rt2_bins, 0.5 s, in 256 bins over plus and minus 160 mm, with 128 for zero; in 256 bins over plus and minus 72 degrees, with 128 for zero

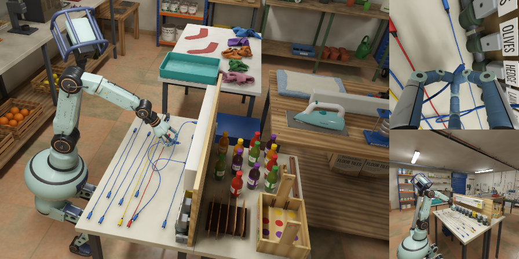R 539 86 76, 58 12 -80, 58 -75 31, 0, tips 0 -9 133, 5 3 130, -8 6 134. Base. Camera 792 -1214 1165, -9 79 -60, 98 17 8

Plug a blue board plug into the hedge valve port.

0 174 87 130 132 118 100 240 128 128 128 128 128 128 128 128 128 128 128 128
